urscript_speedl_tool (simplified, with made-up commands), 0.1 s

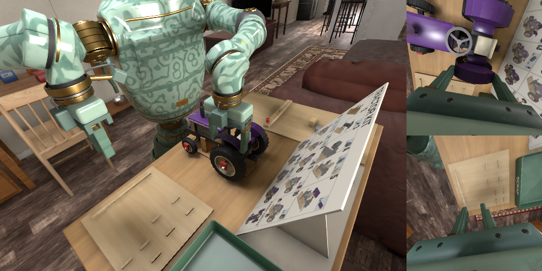R -238 265 322, 1 100 0, 76 -1 -64, 29. L 35 355 420, 1 100 1, 76 0 -64, 84. Base. Camera 498, -6 61 79, 100 9 0

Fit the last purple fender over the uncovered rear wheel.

right: speedl(in_tool([0.000, 0.000, 0.000, 0.00, 0.00, 0.00]), a=5)
right: rq_move(188)
left: speedl(in_tool([-0.003, -0.001, 0.007, 0.00, 0.00, 0.00]), a=5)
left: rq_move(83)
set_base([0.000, 0.000, 0.00])
